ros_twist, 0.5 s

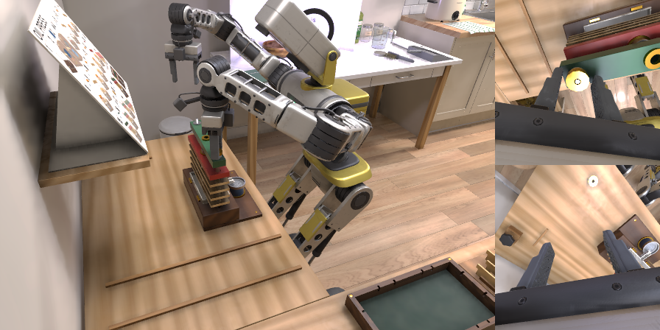R 421 -219 1098, 0 0 -100, -83 56 0, 67. L 443 184 1053, 0 0 -100, -47 -89 0, 39. Base. Camera 673 941 1539, -32 -76 -56, -93 38 2

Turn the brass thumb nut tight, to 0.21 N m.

right_twist: {linear: {x: 0.000, y: 0.000, z: 0.000}, angular: {x: 0.00, y: 0.00, z: 0.00}}
right_gripper: {position: 0.067}
left_twist: {linear: {x: -0.001, y: 0.000, z: 0.000}, angular: {x: 0.00, y: 0.00, z: 1.64}}
left_gripper: {position: 0.039}
cmd_vel: {linear: {x: 0.000, y: 0.000}, angular: {z: 0.000}}
